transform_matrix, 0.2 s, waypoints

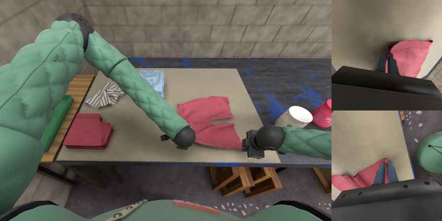R 425 -387 856, 23 -5 -97, -96 17 -24, 11. L 489 -94 854, 46 -10 -88, 87 -16 47, 8. Base. Head 0 52. Camera 136 -6 1522, 62 0 -79, 0 -100 0
right matrix: -0.182 -0.956 0.232 0.425 -0.983 0.174 -0.052 -0.387 0.009 -0.237 -0.971 0.856; gripper: 0.011
left matrix: 0.186 0.869 0.459 0.489 0.982 -0.155 -0.104 -0.094 -0.019 0.470 -0.882 0.854; gripper: 0.008
base: 0.000 0.000 0.000
head: -0.001 0.899

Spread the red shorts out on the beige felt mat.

right matrix: -0.182 -0.955 0.233 0.430 -0.983 0.174 -0.053 -0.388 0.010 -0.238 -0.971 0.857; gripper: 0.018
left matrix: 0.185 0.869 0.459 0.493 0.983 -0.155 -0.103 -0.094 -0.019 0.470 -0.882 0.856; gripper: 0.018
